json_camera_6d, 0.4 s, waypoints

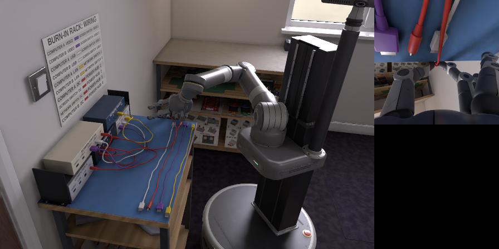R -79 -37 1491, -39 49 78, -92 -20 -33, 5, tips 0 -16 175, 30 109 169, 0 13 178, -30 109 169. Base. Camera 756, 3 -85 -52
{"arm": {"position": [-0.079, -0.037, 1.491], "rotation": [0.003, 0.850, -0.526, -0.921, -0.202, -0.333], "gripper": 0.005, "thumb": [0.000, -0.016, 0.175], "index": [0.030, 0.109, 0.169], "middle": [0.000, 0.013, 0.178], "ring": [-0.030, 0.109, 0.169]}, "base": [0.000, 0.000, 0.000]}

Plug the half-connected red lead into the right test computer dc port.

{"arm": {"position": [-0.078, -0.040, 1.497], "rotation": [0.003, 0.851, -0.526, -0.921, -0.202, -0.333], "gripper": 0.000, "thumb": [0.000, 0.000, 0.168], "index": [0.030, 0.100, 0.174], "middle": [0.000, -0.013, 0.165], "ring": [-0.030, 0.100, 0.174]}, "base": [0.000, 0.000, 0.000]}
